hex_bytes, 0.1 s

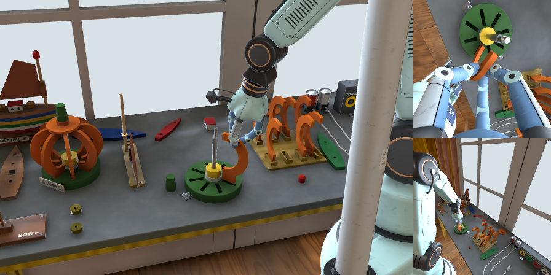R 91 576 861, -18 98 9, 45 0 89, 3, tips 0 -13 145, 4 6 145, -6 5 144. Base. Camera 737, 2 55 83, 100 -3 0

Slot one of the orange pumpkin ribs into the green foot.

7F880281D800800800BE3800800800800800800800800800800800800
